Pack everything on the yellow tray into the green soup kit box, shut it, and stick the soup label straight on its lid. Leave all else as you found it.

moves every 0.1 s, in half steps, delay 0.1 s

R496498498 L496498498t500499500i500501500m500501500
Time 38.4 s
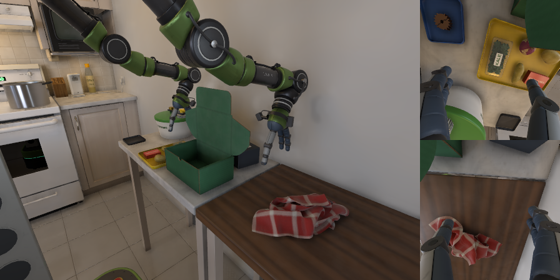C521 R556579416500600500567500574126t500425646i512574647m488574647e496495388 L467579502500600500433500426126t500575645i512426647m488426647e412494467

L487508513499510498500t500491500i500509500m500509500
L471524535495524496500t500488500i500512500m500512500
R497496500 L454538545494538495500t500489500i500511500m500511500
L446544539494544495500t500489500i500511500m500511500
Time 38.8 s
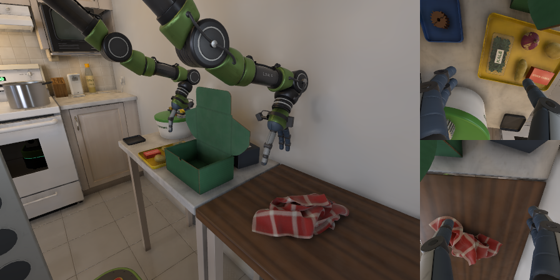C521 R555579416500600500567500574126t500425646i512574647m488574647e496495388 L465582505501600498427499432113t500566646i512436647m488436647e413493469

L441544522498546497500t500489500i500511500m500511500
L440544508500546497500t500489500i500511500m500511500
L434540500503546498500t500489500i500511500m500511500
L430536498505546496500t500489500i500511500m500511500
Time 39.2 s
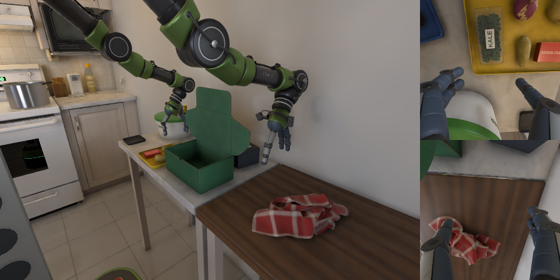C521 R556579416500600500567500574126t500425646i512574647m488574647e496495388 L456590509502600496411500454088t500553646i512448647m488448647e411492472

L422530500506548498500t500489500i500511500m500511500
L415522505506548498500t500496500i500503500m500503500
L406512506507546500500t500485498i500511499m500511499
L399502507507546502500t500497500i500503500m500503500
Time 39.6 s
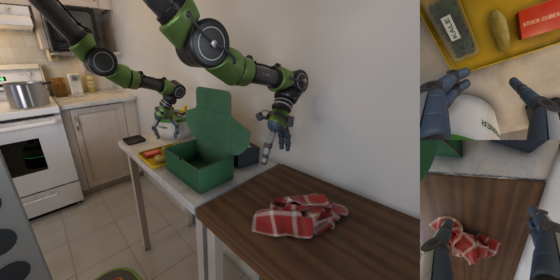C521 R556579416500600500567500574126t500425646i512574647m488574647e496495388 L443595510503600498402503481068t500543646i512458647m488458647e399505463

L391492503506546505500t500486498i500512499m500512499
L389484500505546506500t500504500i500498500m500498500
L385478498505546506500
L382476497505546509500
